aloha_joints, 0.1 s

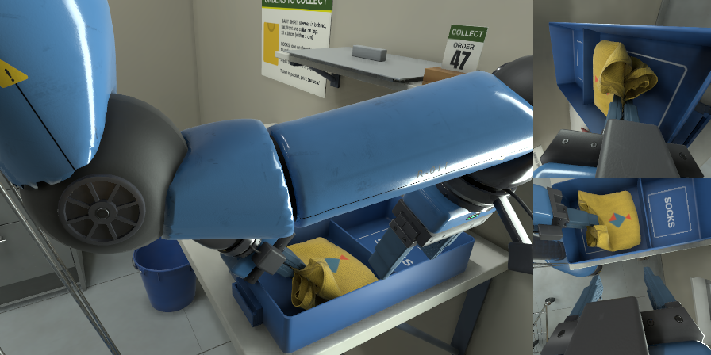R joints 13 11 91 22 -105 -98, 493 -226 977, 0 38 -93, 100 0 0, 71. L joints -57 3 72 -45 -56 -14, 430 -77 869, 70 0 -71, -71 0 -70, 7. Torso joints 843. Base. Camera 169 -466 1257, 42 79 -44, 88 -47 1
[-0.987, 0.050, 1.260, -0.781, -0.985, -0.246, 0.07, 0.224, 0.189, 1.580, 0.389, -1.839, -1.703, 0.75, 0.843, 0.000, 0.000, 0.000]

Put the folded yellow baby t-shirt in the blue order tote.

[-0.987, 0.051, 1.260, -0.774, -0.986, -0.249, 0.23, 0.224, 0.189, 1.580, 0.389, -1.839, -1.703, 0.75, 0.843, 0.000, 0.000, 0.000]
